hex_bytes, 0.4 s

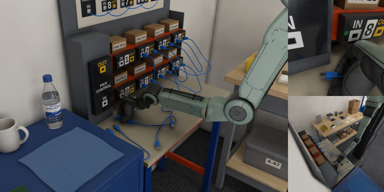R -103 716 1071, -49 87 -8, -18 -1 98, 3, tips 23 39 128, 24 70 130, 8 52 89, -14 48 78. Base. Camera 714, 1 48 88, 100 -2 0

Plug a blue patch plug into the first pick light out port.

75A8167707BE7D787EFFF8168767C08207957BE8018017D77FD7F87CC800800800
